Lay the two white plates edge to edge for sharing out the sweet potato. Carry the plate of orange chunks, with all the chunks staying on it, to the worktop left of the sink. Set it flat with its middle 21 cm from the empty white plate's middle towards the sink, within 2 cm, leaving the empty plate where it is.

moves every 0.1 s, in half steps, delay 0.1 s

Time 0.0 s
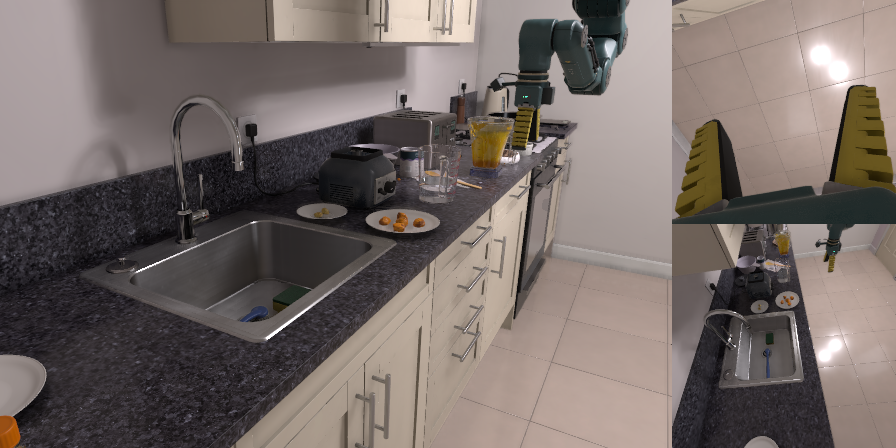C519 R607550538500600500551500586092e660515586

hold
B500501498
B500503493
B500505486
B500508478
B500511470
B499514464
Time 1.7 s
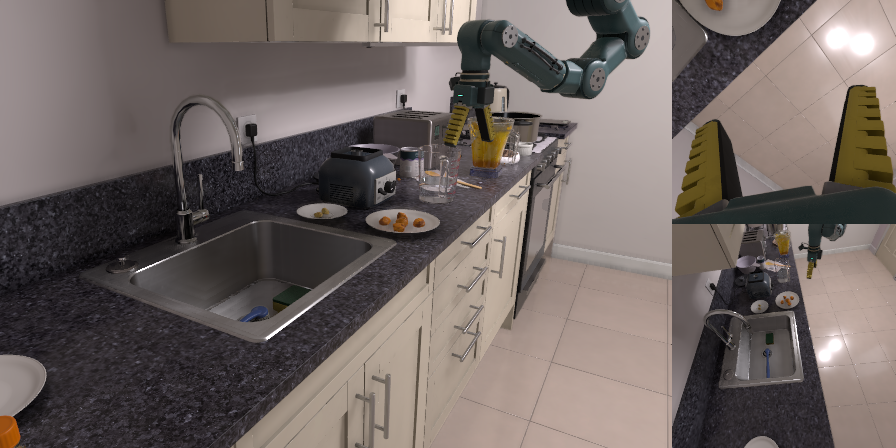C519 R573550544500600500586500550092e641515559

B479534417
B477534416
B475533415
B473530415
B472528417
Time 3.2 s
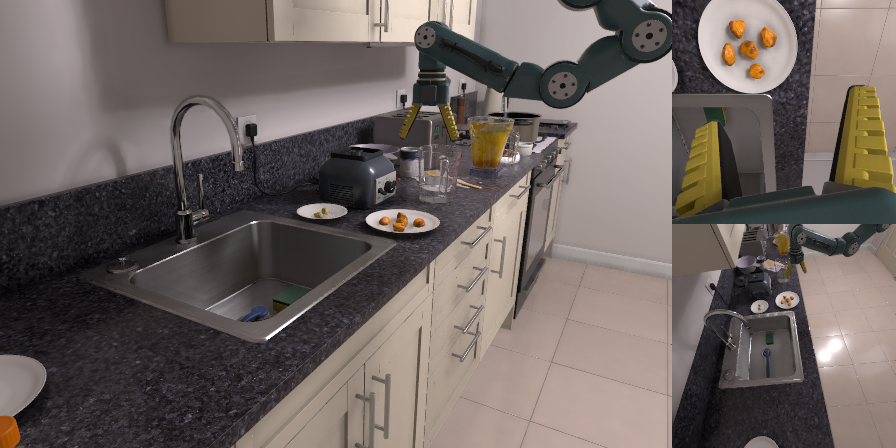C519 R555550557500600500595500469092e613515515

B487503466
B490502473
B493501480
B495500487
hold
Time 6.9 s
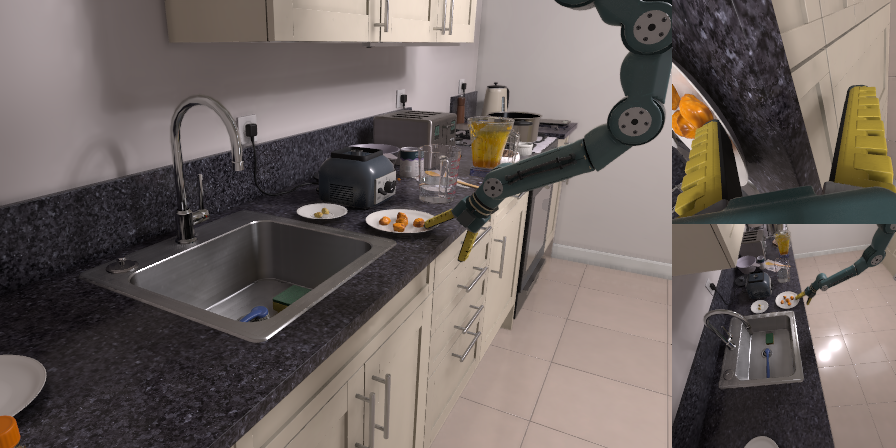C519 R568616555449580531568560458092e642529492

R532502479
R538502477501500502500
R536502478
R538502477501500502500
R538502477
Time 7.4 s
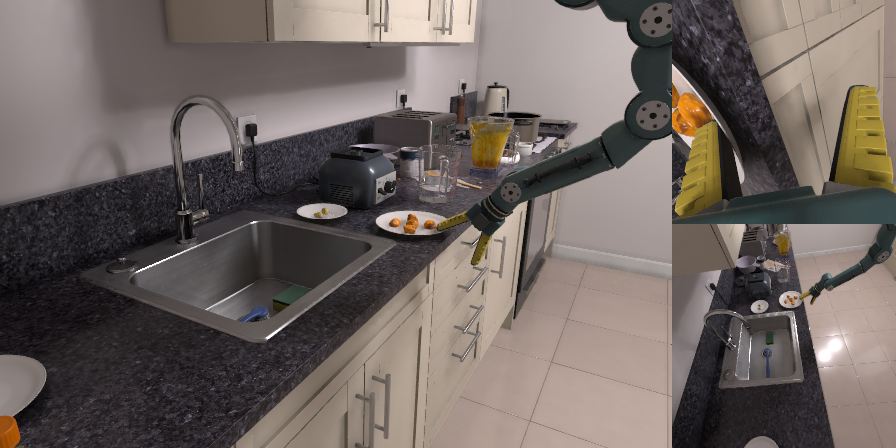C519 R577616550448579532567562459092e649525487

R536502478
R531502480500500500500
R523502483
R515502489500500500500
R507502495
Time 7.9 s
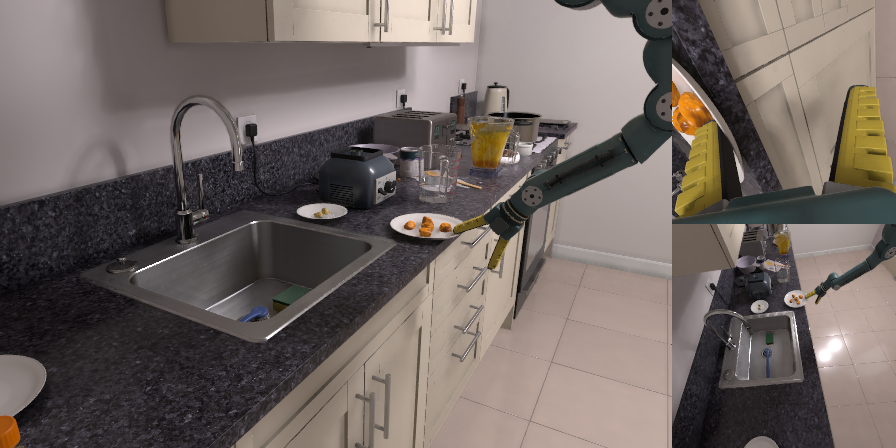C519 R585616545447578533566563459092e654521485

R504502498500500500500
R502502499
hold
R500500500500500500500
R496496502505500507500
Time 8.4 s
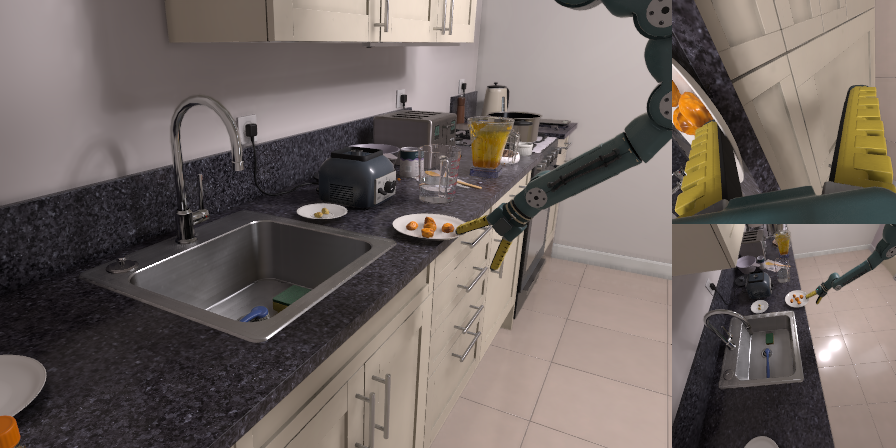C519 R586617544446578533566563459092e654521484

R492492506508500514500
R486488508514500522500
R481484513519500529500
R483484512520500531500
R483484512520500531500
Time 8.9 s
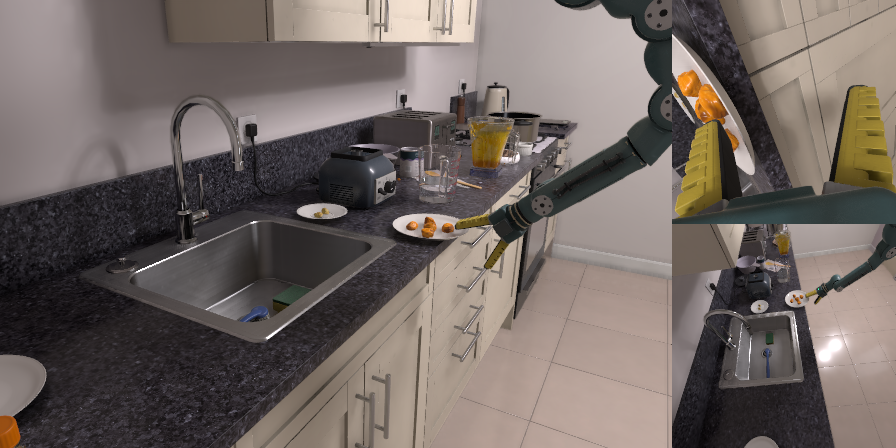C519 R583614546434562541553578467092e654523484

R485486511520500531500
R482488510519500533484
R482490510519500533500
R483490512520500531471
R483492512520500531500
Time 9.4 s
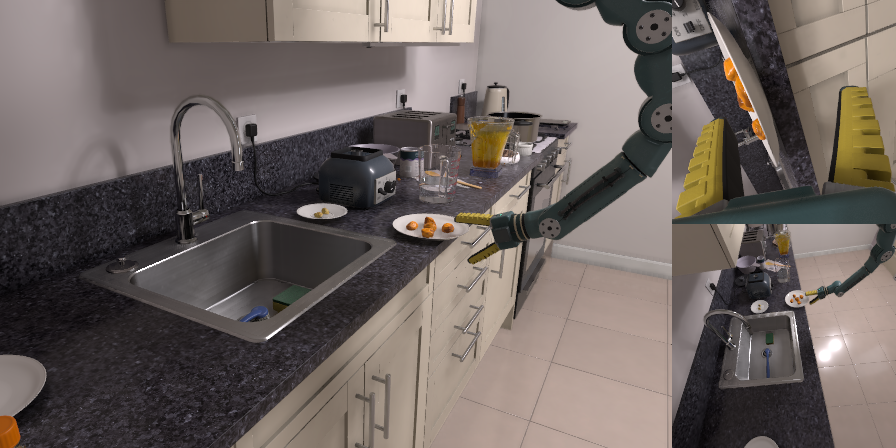C519 R578611549419532550527595483073e651530490

R483492512520502531477
R486492508518500527500e445542500
R489494505514500522475
R491496504510500518500
R496500506507500510500
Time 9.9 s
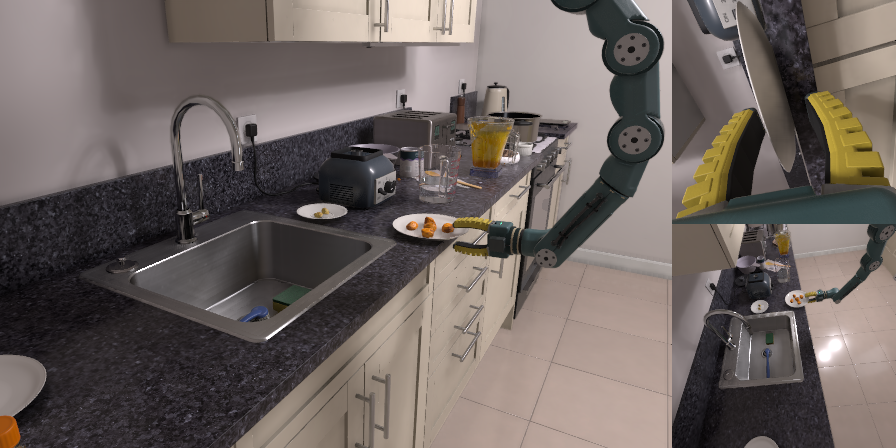C519 R575609551415504553504600498032e640539494

hold
R500500500501500502500
hold
R498500501500500500469
hold
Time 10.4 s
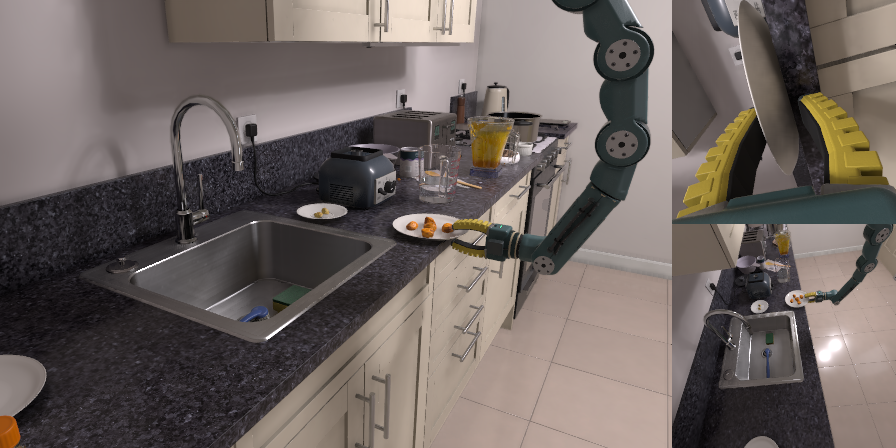C519 R574609552415500553500600500031e638540495

hold
hold
hold
hold
hold
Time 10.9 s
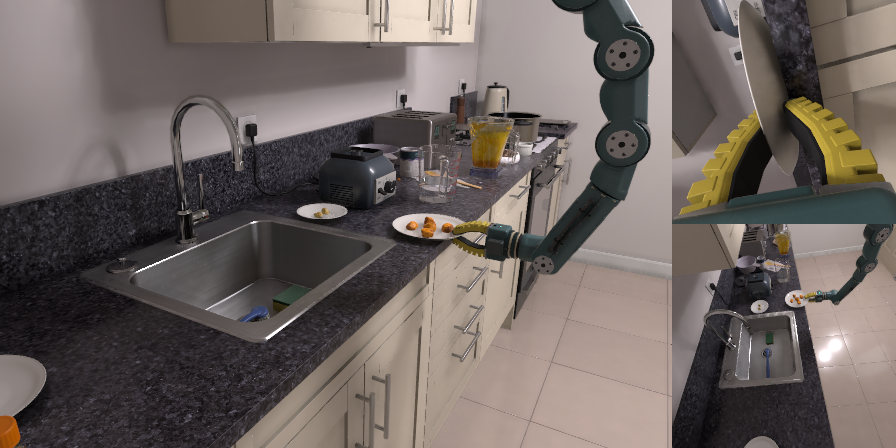C519 R574609552415500553500600500002e639540495

hold
R500496500502500505500
R500490500507500510500
R498482501507500512500
R496476502507500512500
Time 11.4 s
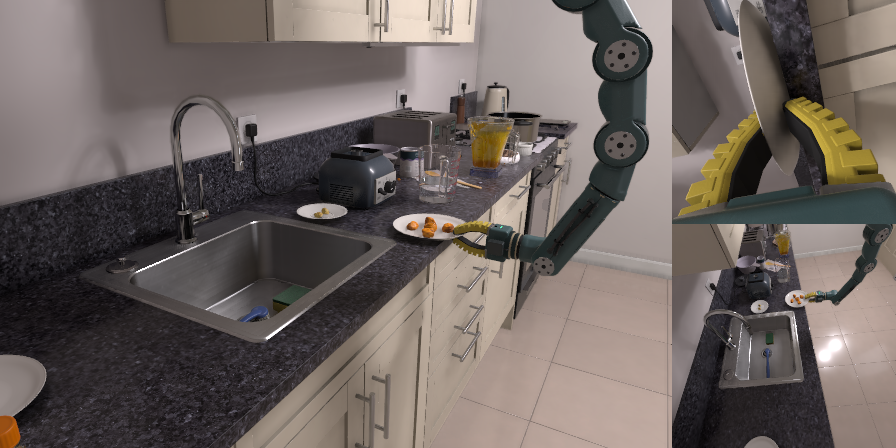C519 R575608552415496553497600502002e637541496

R498478501
R500480500
R500488500502500504500
hold
hold
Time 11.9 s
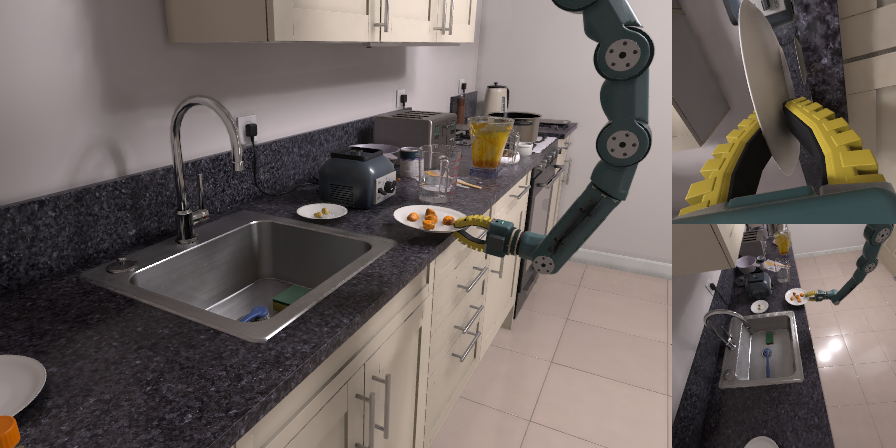C519 R574604552415492553493600504002e638540495

hold
hold
B496501500
B490502500
B482502500
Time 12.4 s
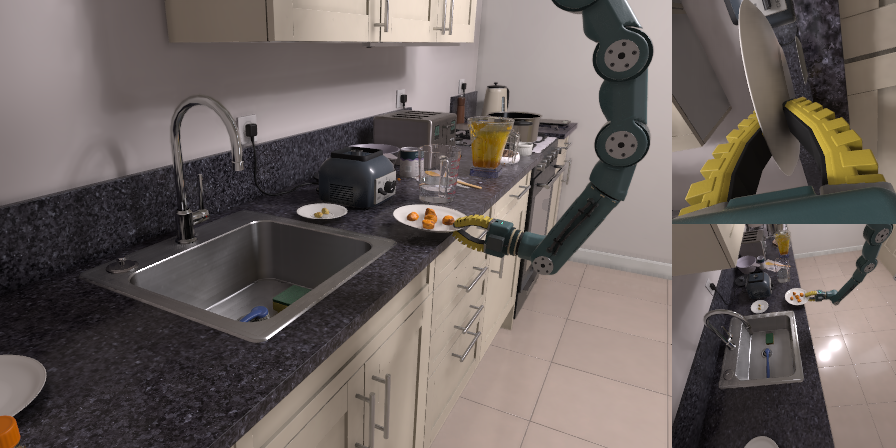C519 R574604551415491553493600504002e637540494

B474502500
B467504500
B460505500
R498496501 B454505500
B449506501
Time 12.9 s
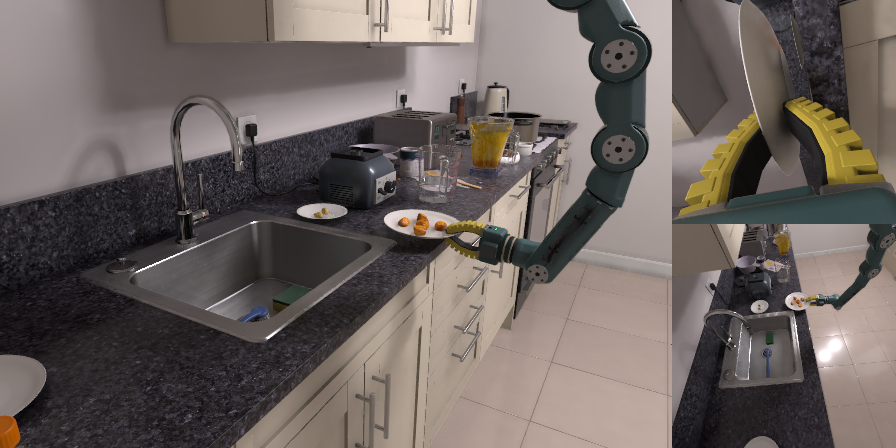C519 R565604536415491553493600504002e628540477

B444506501
B439506500
B435508500
B432508500
B430507501
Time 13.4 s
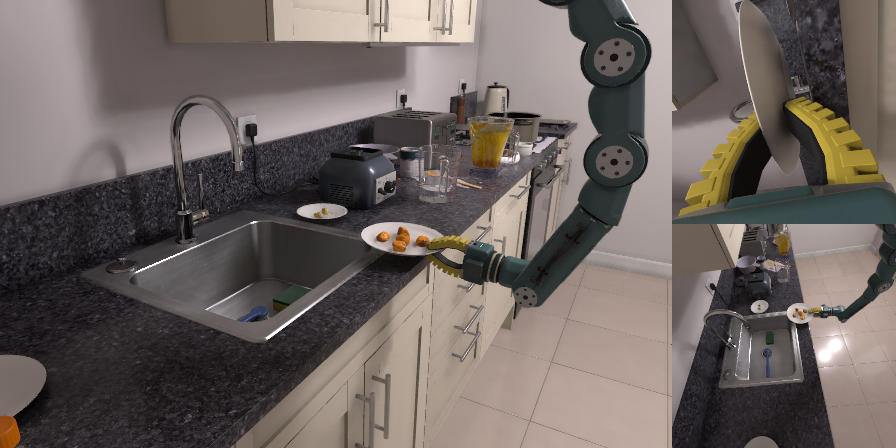C519 R548604509415491552493600504002e610540448

B429508501
B429509500
B429508500
B430508500
B431508500
